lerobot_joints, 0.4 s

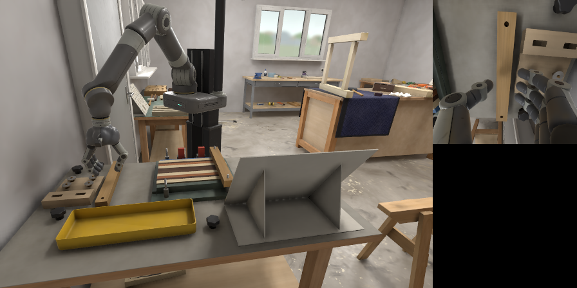R joints -33 47 -17 94 4 47 31, 620 199 927, 3 -3 -100, 82 -57 4, 47, tips 0 -36 176, 30 34 178, 0 34 178, -30 34 178. Torso joints 853. Base. Camera 908 1037 1353, -69 -62 -37, -68 73 3
{"j1.pos": -32.8, "j2.pos": 47.3, "j3.pos": -16.8, "j4.pos": 94.0, "j5.pos": 4.0, "j6.pos": 46.8, "j7.pos": 31.4, "grip.pos": 31, "thumb_x.pos": 0.0, "thumb_y.pos": -36.5, "thumb_z.pos": 175.6, "index_x.pos": 30.3, "index_y.pos": 34.1, "index_z.pos": 178.1, "middle_x.pos": 0.0, "middle_y.pos": 34.2, "middle_z.pos": 178.0, "ring_x.pos": -30.3, "ring_y.pos": 34.1, "ring_z.pos": 178.1, "t1.pos": 852.7, "forward.pos": 0.0, "left.pos": 0.0, "turn_left.pos": 0.0}

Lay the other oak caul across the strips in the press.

{"j1.pos": -32.1, "j2.pos": 49.8, "j3.pos": -16.0, "j4.pos": 93.9, "j5.pos": 5.5, "j6.pos": 43.7, "j7.pos": 31.8, "grip.pos": 31, "thumb_x.pos": 0.0, "thumb_y.pos": -36.6, "thumb_z.pos": 175.5, "index_x.pos": 30.3, "index_y.pos": 35.0, "index_z.pos": 178.0, "middle_x.pos": 0.0, "middle_y.pos": 35.1, "middle_z.pos": 178.0, "ring_x.pos": -30.3, "ring_y.pos": 35.0, "ring_z.pos": 178.1, "t1.pos": 852.7, "forward.pos": 0.0, "left.pos": 0.0, "turn_left.pos": 0.0}
